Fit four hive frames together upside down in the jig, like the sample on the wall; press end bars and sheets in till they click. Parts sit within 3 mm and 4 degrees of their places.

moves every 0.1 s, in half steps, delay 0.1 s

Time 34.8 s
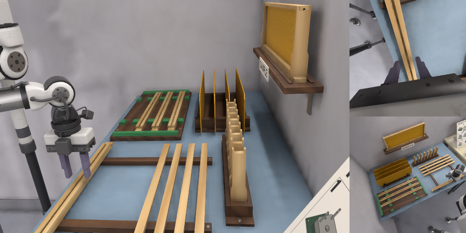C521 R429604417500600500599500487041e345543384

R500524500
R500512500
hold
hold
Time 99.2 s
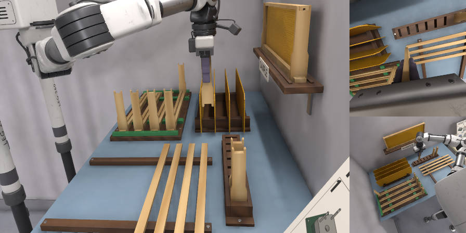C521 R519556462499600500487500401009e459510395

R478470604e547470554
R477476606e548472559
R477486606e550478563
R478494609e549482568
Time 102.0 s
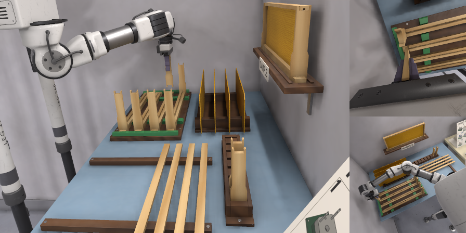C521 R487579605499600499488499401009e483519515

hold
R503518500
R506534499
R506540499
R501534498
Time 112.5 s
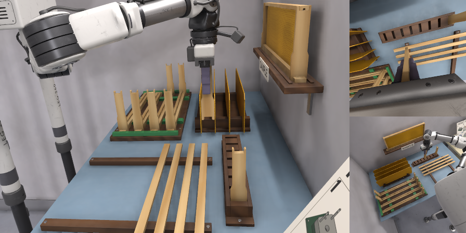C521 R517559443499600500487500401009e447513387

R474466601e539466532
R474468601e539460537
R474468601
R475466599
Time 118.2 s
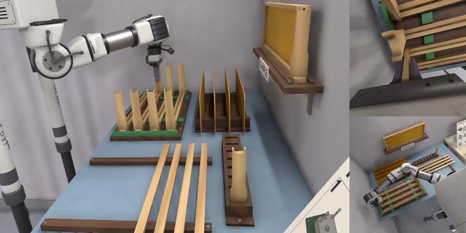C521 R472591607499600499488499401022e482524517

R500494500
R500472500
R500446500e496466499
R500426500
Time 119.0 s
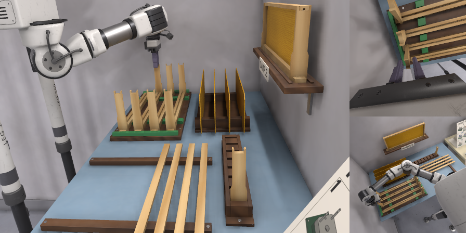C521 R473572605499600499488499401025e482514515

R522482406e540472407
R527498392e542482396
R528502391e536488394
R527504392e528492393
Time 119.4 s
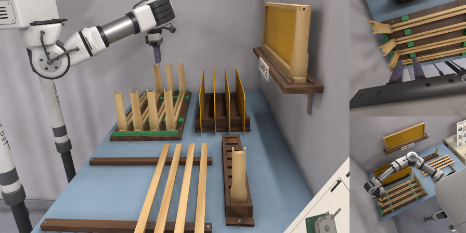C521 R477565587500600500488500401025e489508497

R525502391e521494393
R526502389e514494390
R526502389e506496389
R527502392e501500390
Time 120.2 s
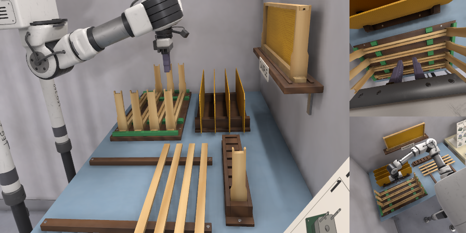C521 R489566540500600500488500401025e492506449

R527502392e464508395
R527502392e458508400
R527500392
R527500392
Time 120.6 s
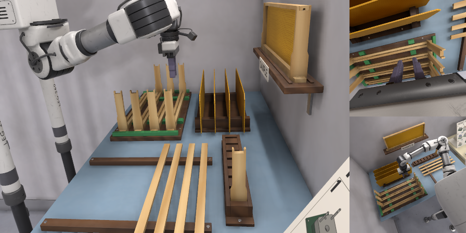C521 R495566516500600500488500401025e485508426

R527500392
R527500392e438512420
R527500392e436512429
R525502391e434516432
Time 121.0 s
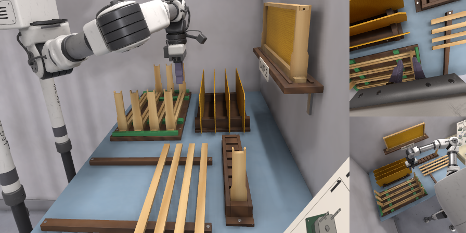C521 R501566492500600500488500401025e472512406

R527502392e435516440
R527500392e436514449
R527500392e440514457
R527500392e442516461
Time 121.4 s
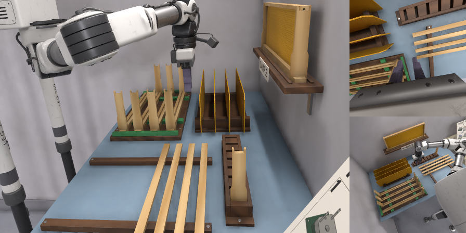C521 R507566469500600501488500401025e458515393

R527500392e445516466
R525500391e451514472
R525500391e453508476
R527500392
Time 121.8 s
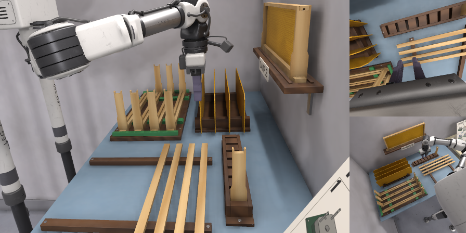C521 R513566445499600501488501401025e446519385

R527500392
R526502394
R524502393e479504491
R525500391e488496496
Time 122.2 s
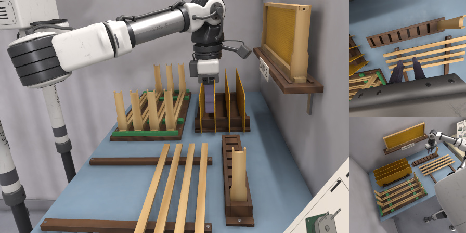C521 R519566422499600501488501401025e439522382

R527498392e494500498
R526500394e500502500
R525504398e506502502
R519512422
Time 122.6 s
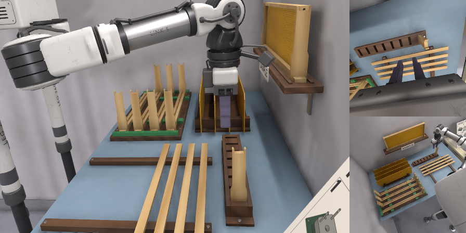C521 R525566398500600502488501401025e437522381

R514520448
R507514475
R502504494
hold
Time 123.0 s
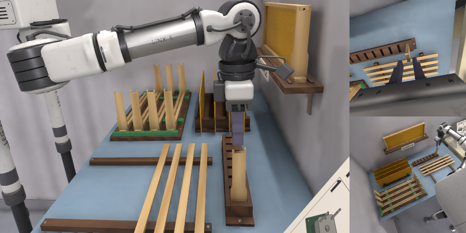C521 R528569385500600502488501401025e438524382

hold
hold
hold
R503524500
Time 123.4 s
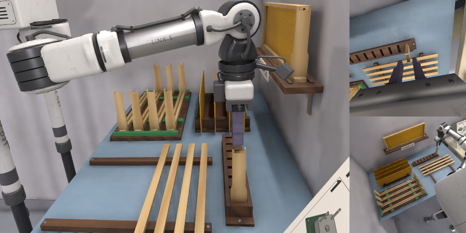C521 R528569386500600501488501401025e438524382

R504552498499502502500
R503578500e504534498
R500590500500500500500e495540496
R498580499e495538496
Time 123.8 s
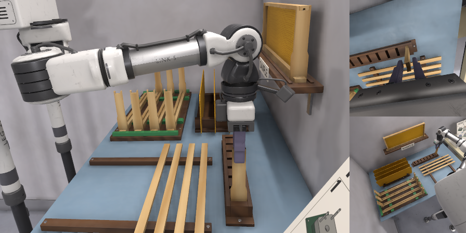C521 R529582385499600501487500401025e439528381

R500558500
R502534501
R500520500
R500508500
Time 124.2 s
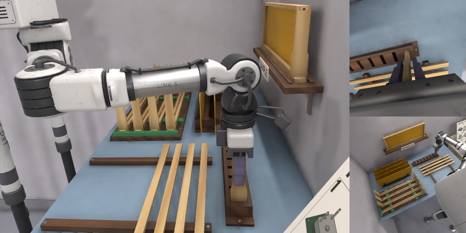C521 R529593385499600501487501401025e438535381

R500504500
hold
R500500500500500500475
hold
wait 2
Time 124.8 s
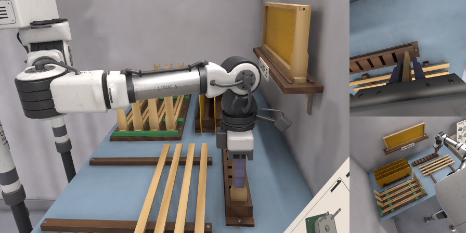C521 R529594385499600501487501401025e438536381

hold
hold
R500496500
R500472500
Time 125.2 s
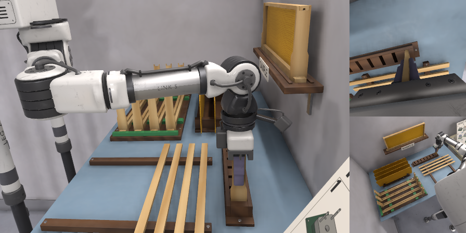C521 R529594385499600501487501401009e438536381

R500446500
R499424502e502456501
R497416510
R487426540
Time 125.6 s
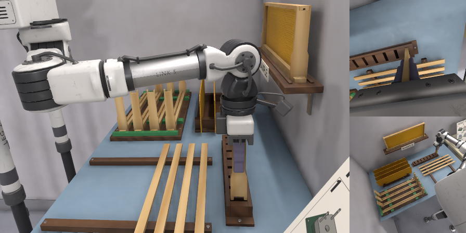C521 R529584385500600501487501401009e438531381

R477442573
R473456592e488474499
R470464598e494474501
R470468603e499482502
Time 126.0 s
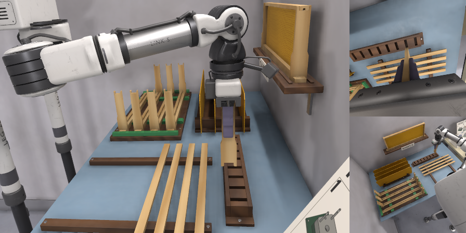C521 R524570399500600500487500401009e436524381

R470470603e505484504
R470470603e506480505
R467468603e514478508
R468468601e520480510
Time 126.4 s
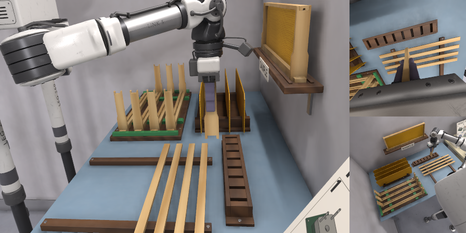C521 R517563421500600500487500401009e437519382

R470468603e526474515
R471470604e531472519
R470468603e536470522
R468468601e538468526
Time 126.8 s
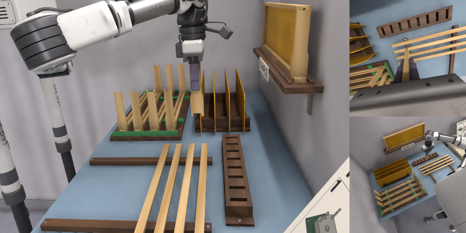C521 R510556443499600499487499401009e443513385

R468468601e541464532
R470468603e545464537
R470468603e547464541
R468468601e548462546
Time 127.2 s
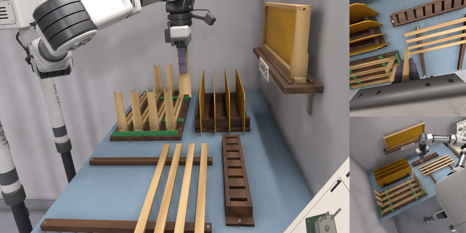C521 R503549465499600499487499401009e452505392

R468470601e547460551
R470480603e552468557
R468490604e567496564
R468500604e568502569
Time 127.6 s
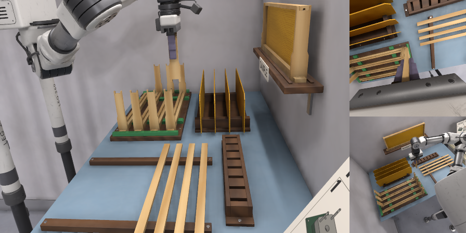C521 R496543487499600499487499401009e463497404

R468510604e570510576
R468520604e569516581
R468528601
R469532600
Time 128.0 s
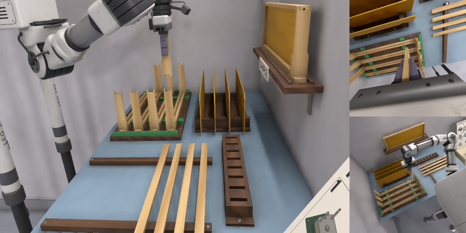C521 R488545510499600499487499401009e479499422

R468532601e553524596
R468532601503498500500e549532600
R469532600
R469530600
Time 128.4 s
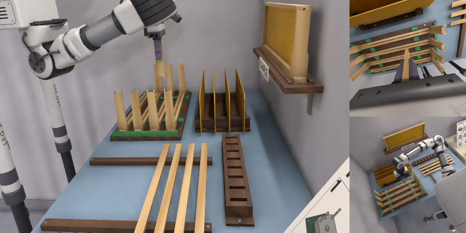C521 R481552532499600499488499401009e489502443

R468530601
R469532600e507502606
R469532600
R469530600
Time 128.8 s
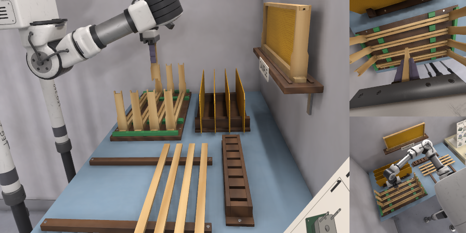C521 R474559554499600499488499401009e493503466

R469530600500500500500
R471530601e483514605
R471530601e476514600
R469530600e470520598
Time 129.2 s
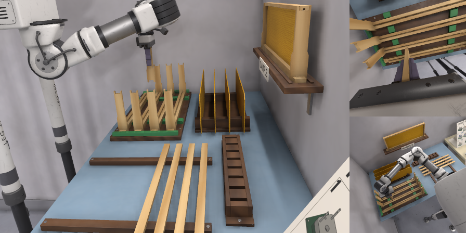C521 R467566576499600498488498401009e491507490

R469532600e466524595
R472532599
R474532593
R481536568501500498500
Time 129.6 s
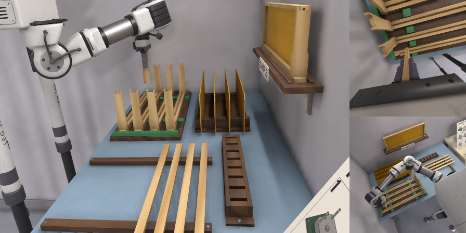C521 R460573598499600498488498401009e483512511

R488534542
R498522519
hold
hold
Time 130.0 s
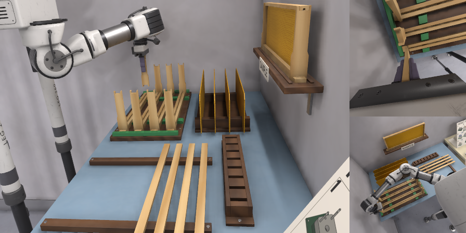C521 R457579609499600498488498401009e478517521

hold
R503516500
R506534499e503512500
R504540498e503512500
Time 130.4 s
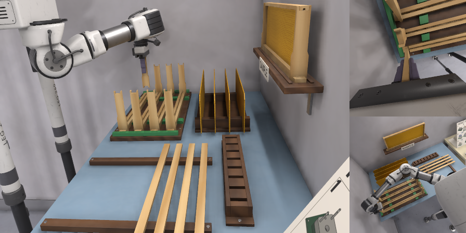C521 R457582609499600499488499401009e478518521

R501532498
R500522497
R499514494502500501500
R499512494
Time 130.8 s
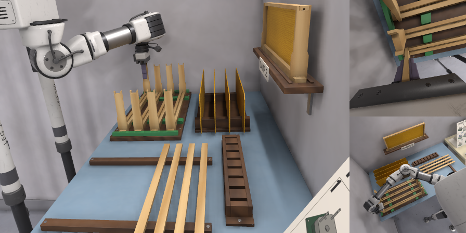C521 R457588608499600499488499401009e479521521

R500512497
R501518498
R500526500
R500526500
